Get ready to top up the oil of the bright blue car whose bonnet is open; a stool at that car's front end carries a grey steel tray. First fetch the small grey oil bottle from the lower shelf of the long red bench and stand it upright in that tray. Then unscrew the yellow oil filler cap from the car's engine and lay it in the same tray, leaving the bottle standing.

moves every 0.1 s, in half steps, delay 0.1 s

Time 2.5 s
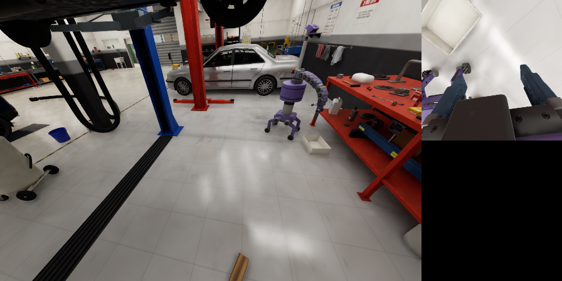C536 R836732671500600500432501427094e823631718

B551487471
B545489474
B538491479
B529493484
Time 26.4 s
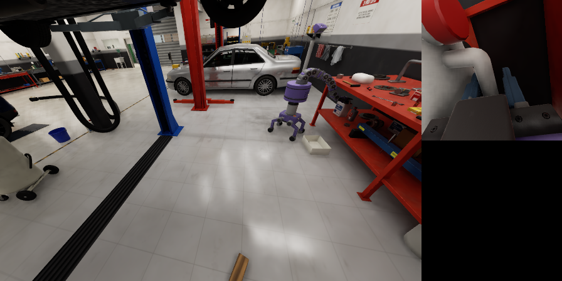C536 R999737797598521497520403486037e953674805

R473498512
R480500508
R483500508500498503500
R487498507
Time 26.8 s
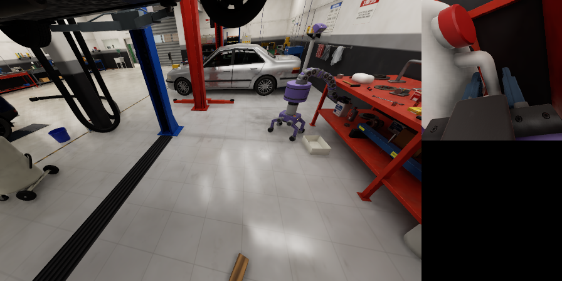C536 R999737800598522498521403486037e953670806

R491496503
R494498503
hold
hold
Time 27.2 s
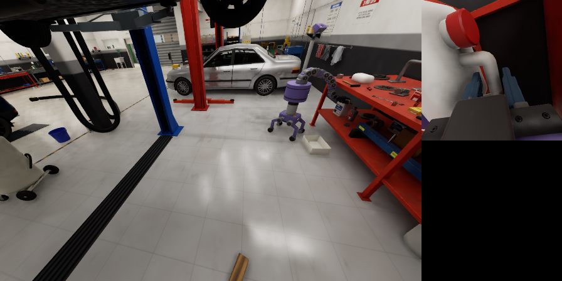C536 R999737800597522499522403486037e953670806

hold
hold
hold
R496496501
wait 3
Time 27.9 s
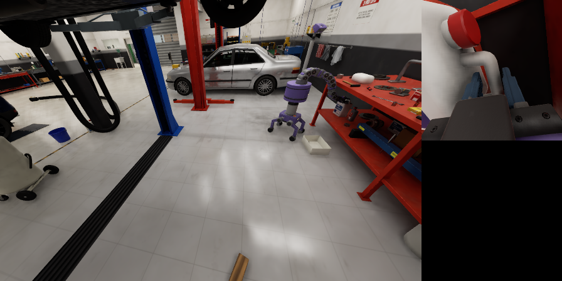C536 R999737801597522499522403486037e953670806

R499496499499500499500
R497494497499500499463
hold
hold
hold
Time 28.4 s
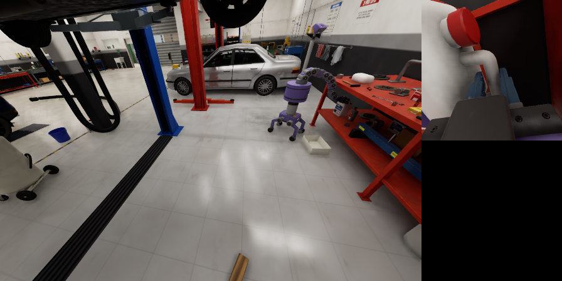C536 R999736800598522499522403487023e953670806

hold
R497490500
R497484500
R499482501
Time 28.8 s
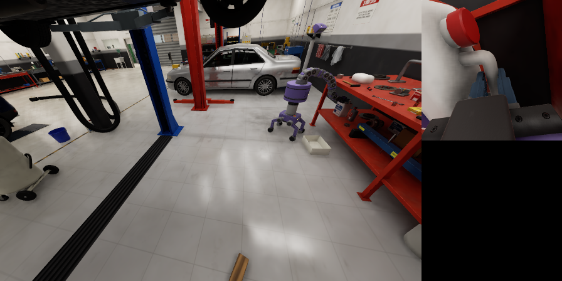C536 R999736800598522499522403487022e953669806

hold
hold
R499478501
R500474500
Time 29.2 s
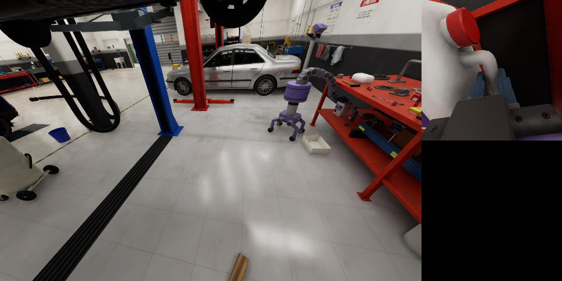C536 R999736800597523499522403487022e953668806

R501474499
R503472494
R503474492
R505474487500502494500
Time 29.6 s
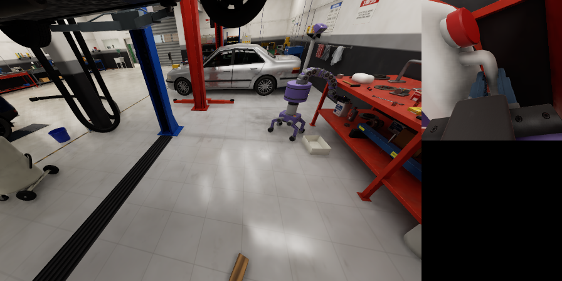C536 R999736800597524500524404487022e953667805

R507474485499504493500
R512474480
R513474476499504490500
R513474476
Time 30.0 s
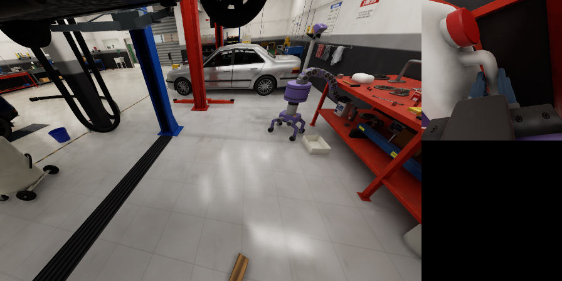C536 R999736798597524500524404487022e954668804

R513474479499504490500
R512472480
R510472482499504490500
R509472483
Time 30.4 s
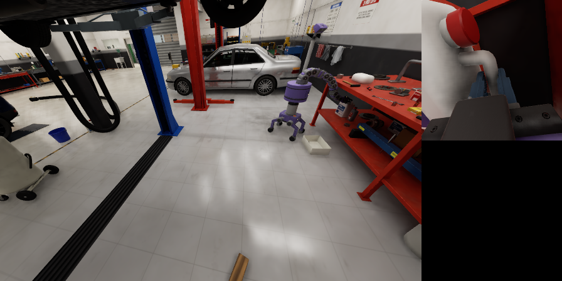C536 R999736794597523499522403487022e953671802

R507472487
R504472490499504490500
hold
hold
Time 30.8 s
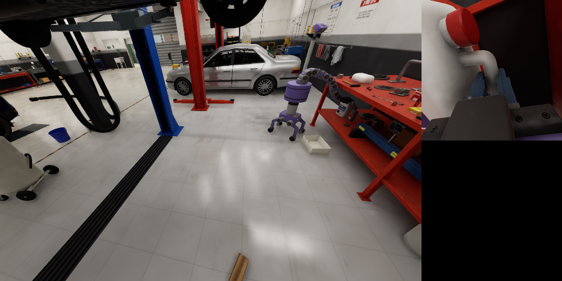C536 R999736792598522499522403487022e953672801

R496490501500500500500
hold
hold
hold
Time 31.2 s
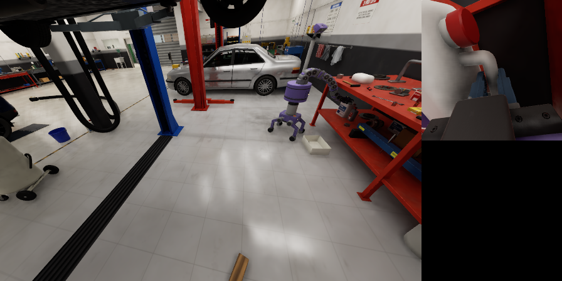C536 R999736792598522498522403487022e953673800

R494490506
hold
R494492506
R494494506
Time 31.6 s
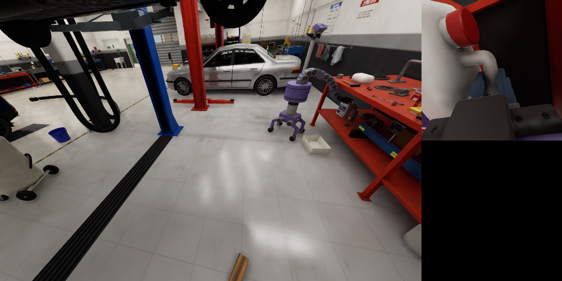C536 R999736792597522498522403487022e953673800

hold
R493494501
R493494496500500497500
R492494489500502497500
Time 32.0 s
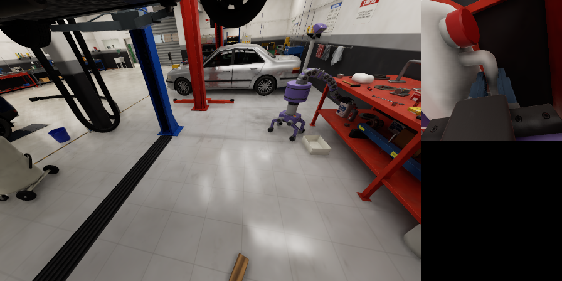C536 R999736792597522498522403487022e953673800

R489492480
R488490470500504497500
R485490459499508496500
R485490456499512496500
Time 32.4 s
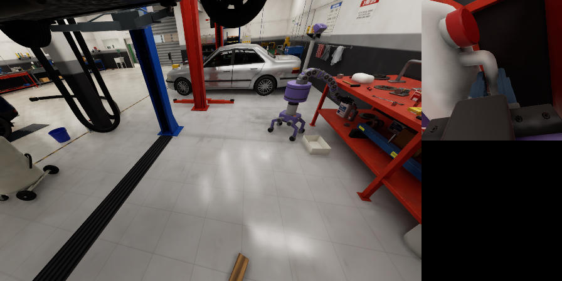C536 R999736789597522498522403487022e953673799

R485488456499512496500
R485488459499514496500
R484488457499516496500
R483488456500516497500
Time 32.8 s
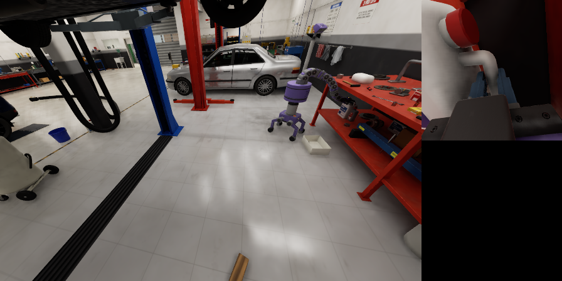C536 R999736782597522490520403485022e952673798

R481488449499516499500
R478490446496516498500
R477490444496518498500
R477492444494518500500
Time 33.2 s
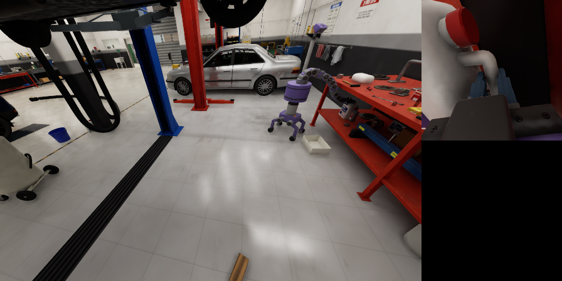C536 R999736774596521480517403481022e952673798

R477492450493516501500
R477494453491514503500e497506497
R478494457491514503500e499508493
R480494459490512504500
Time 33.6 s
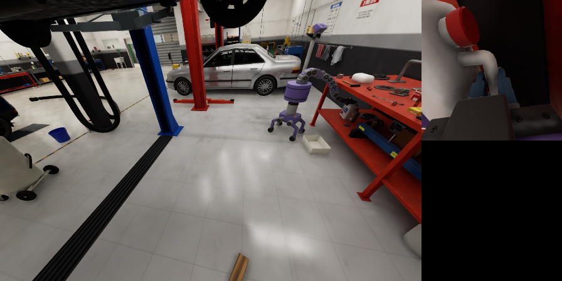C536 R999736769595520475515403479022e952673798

R484494466490510504500
R485494473491510503500
hold
hold
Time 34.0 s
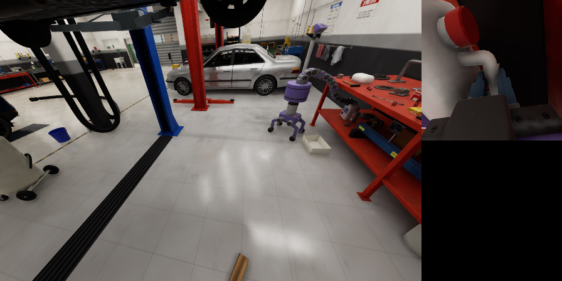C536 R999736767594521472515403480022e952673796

hold
hold
hold
hold
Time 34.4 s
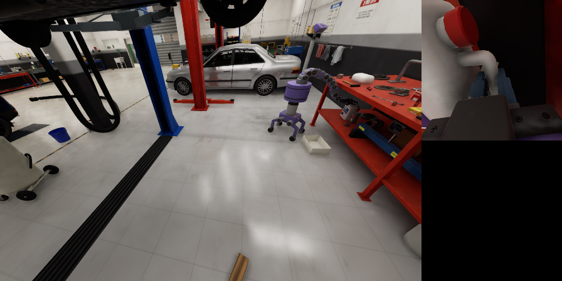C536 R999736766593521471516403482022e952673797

hold
hold
R490488487501506499500
R489488486501508499500
R488488484500510497500
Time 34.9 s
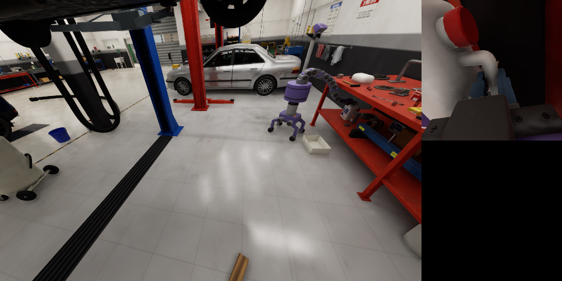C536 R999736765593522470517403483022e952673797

R486488483500514497500
R483488483500516497500
R482488481500518497500
R481488480502518496500e502508517
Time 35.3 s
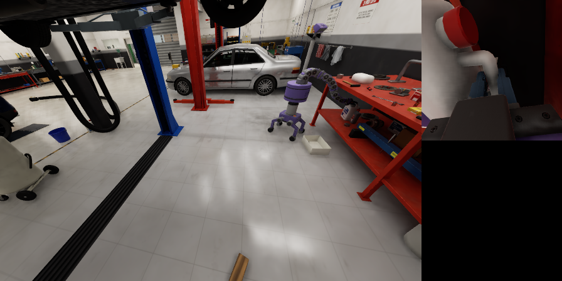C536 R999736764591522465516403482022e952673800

R479488478502520496500e504510513
R479488476502520496500
R479488478502518496500
R479488484502516496500
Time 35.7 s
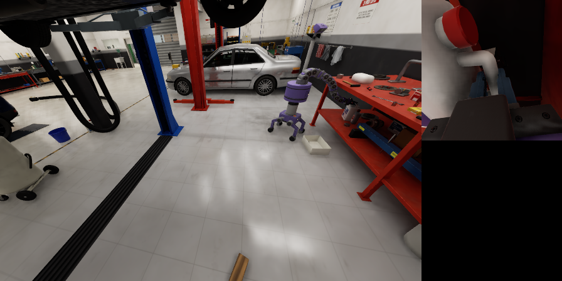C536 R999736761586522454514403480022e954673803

R478488483502518496500e503512514
R479488484502518496500e503510506
R476488481500518497500e501510504
R472488480500516497500
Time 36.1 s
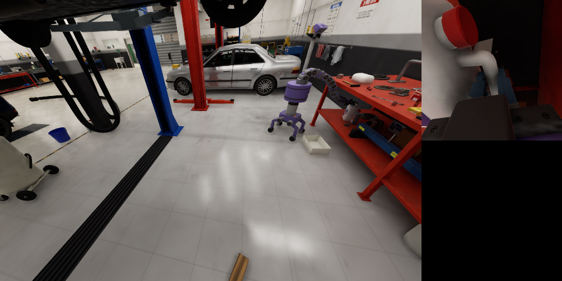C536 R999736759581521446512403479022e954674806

R468490481502514496500
R466490480502514496500
R468490481500514497500
R472488485500510497500
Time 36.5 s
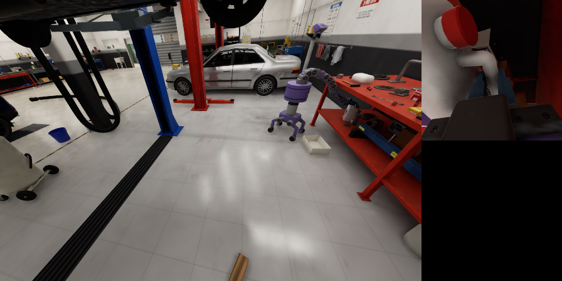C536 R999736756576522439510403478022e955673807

R476488487500508494500
R482488490
hold
hold
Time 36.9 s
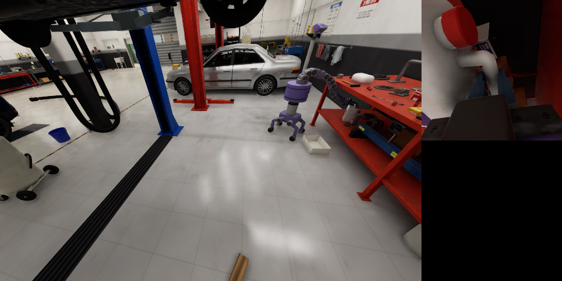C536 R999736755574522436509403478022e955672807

hold
R486492500
R486494505
R484498510
R484502512502502496512
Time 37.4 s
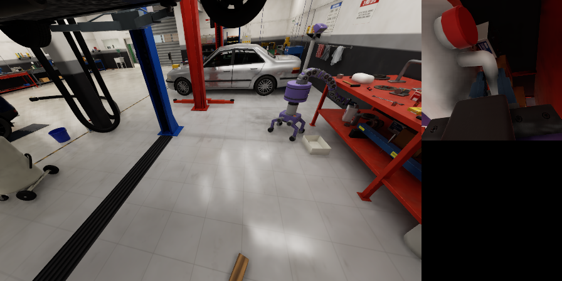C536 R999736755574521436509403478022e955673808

hold
hold
R491510503501502501500
R494506503
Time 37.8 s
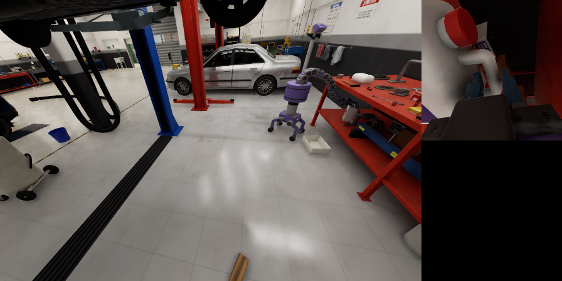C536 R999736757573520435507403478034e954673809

R497502503
hold
hold
hold
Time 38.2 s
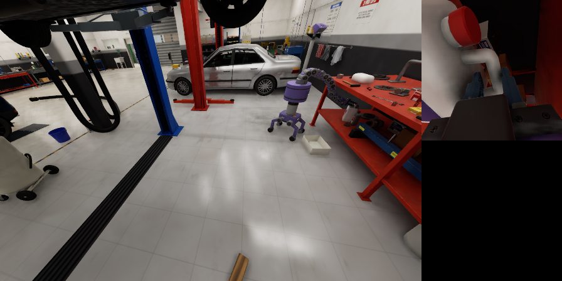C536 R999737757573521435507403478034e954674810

R500496500501494499500
R501496499501488499500
R502496496503482497500
R503494497504480499500
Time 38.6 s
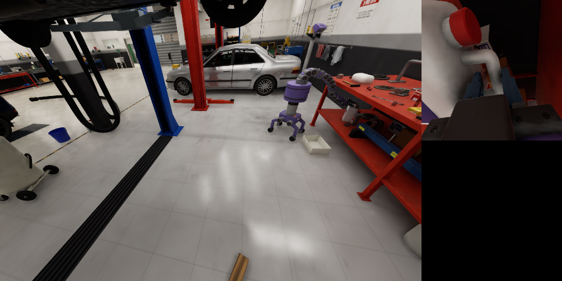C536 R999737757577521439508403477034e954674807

R504494496504478499500
R506492497503476497500
R504494499503476497500
R504492499504476499500
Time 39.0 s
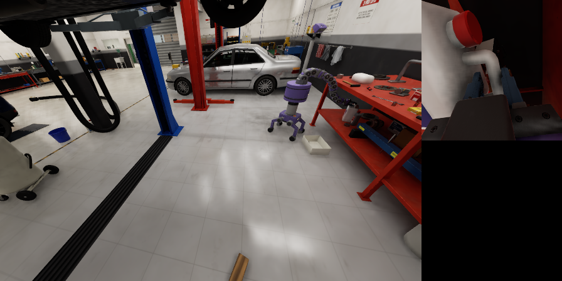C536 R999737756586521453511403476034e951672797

R503494500504478499500
R501494499503480497500
R501494499503482497500
R502494496501486499500
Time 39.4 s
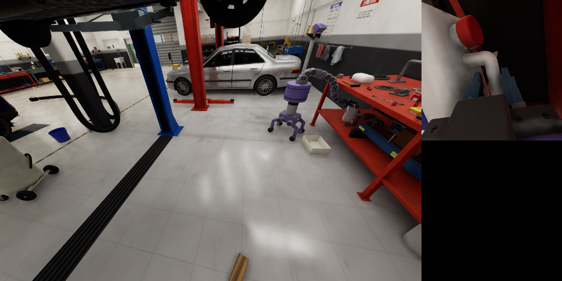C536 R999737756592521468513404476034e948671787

hold
R499496501
hold
R499496501501500499467
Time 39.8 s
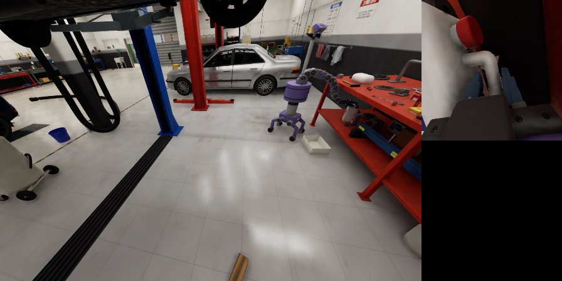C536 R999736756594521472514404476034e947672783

hold
R499496499500500500500
hold
R497496500
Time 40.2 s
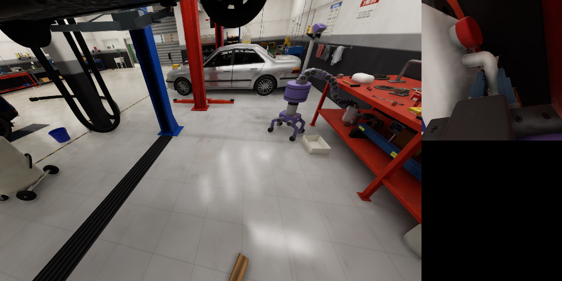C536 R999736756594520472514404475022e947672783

R499496501
R501494504
R504490507
R508488511500498500500
R517486512500496500500
R525486512500494500500
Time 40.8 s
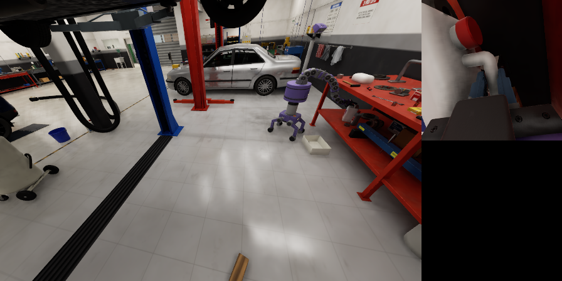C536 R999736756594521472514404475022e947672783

R530486508500494500500
R527486505500494500500
R523486503499494499500
R517486503
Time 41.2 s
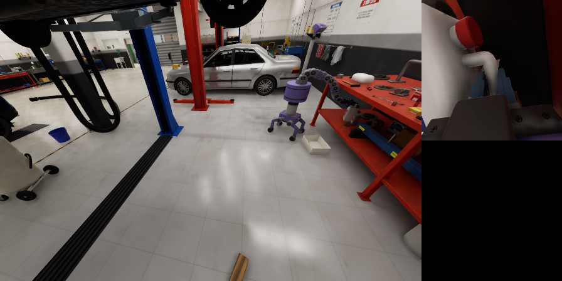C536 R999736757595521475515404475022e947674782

R514486503500496500500
R514484503e508502506
R511484503
hold
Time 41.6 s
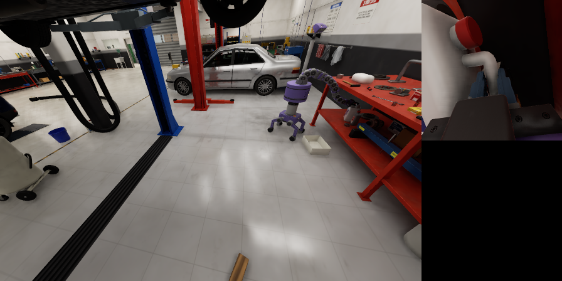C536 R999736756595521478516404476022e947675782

hold
hold
R508484503499498499500
R507484502499496499500
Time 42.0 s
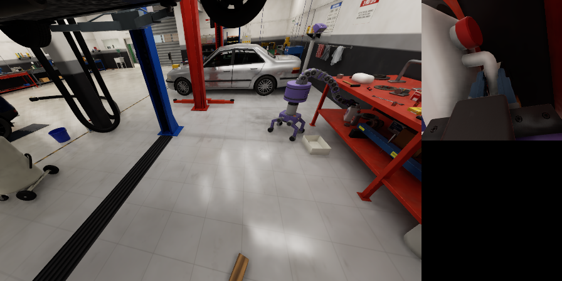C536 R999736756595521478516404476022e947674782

R504482496499496499500
R500480492499496499500
R495480483499496499500
R489480474
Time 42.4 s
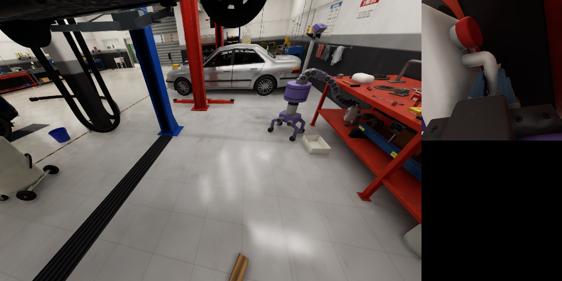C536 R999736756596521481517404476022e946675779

R482480467
R480478461
R480478461
R481478460
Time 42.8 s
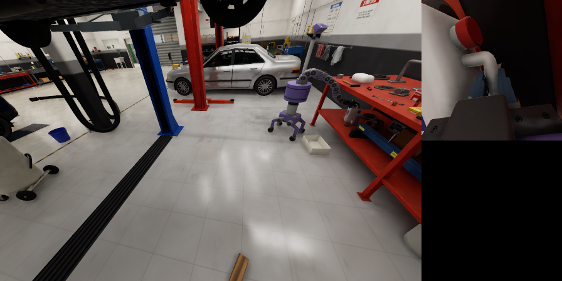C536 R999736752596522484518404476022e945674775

R478480454
R476480451
R478480451
R477482453
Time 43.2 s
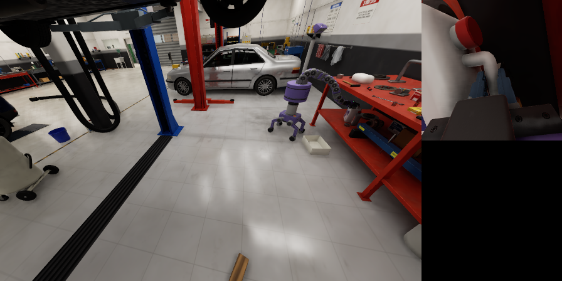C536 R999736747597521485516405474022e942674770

R478482457
R481484460
R485484464
R487484466
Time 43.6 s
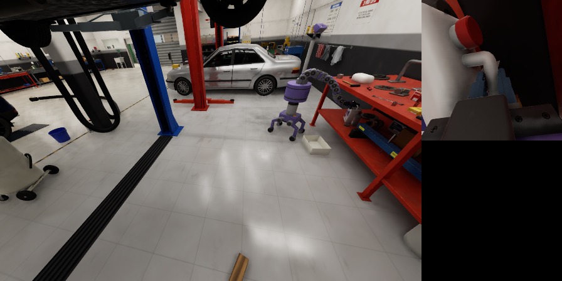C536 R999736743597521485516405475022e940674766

hold
hold
hold
hold
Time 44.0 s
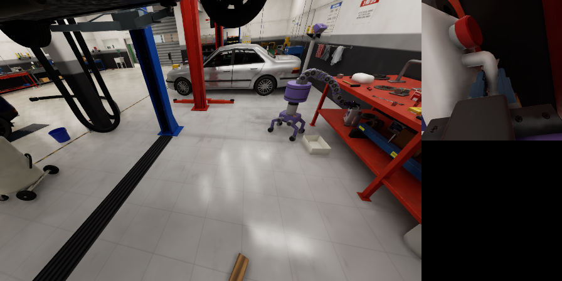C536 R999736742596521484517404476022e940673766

hold
hold
hold
hold
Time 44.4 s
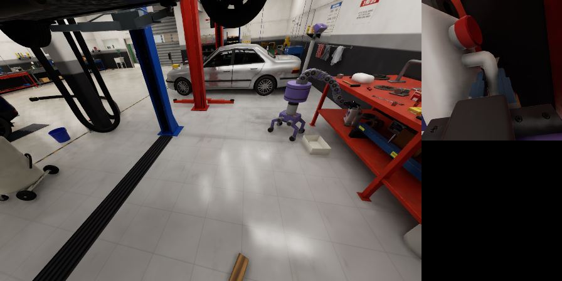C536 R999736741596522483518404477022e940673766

R497478486500506497500
R499478484500508497500
R500478480499512496500
R500478477499516496500
R496478470499516496500
R489476466500514497500
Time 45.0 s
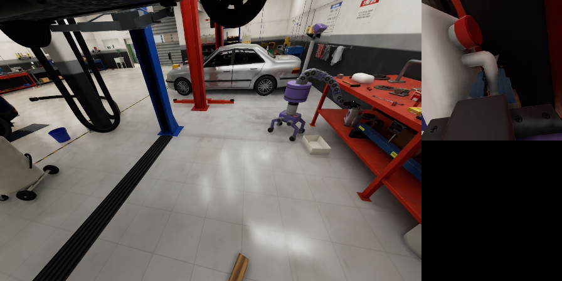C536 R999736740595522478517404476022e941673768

R485476464500514497500
R484478466497512497500
R485478470497510497500
R485478473497510497500
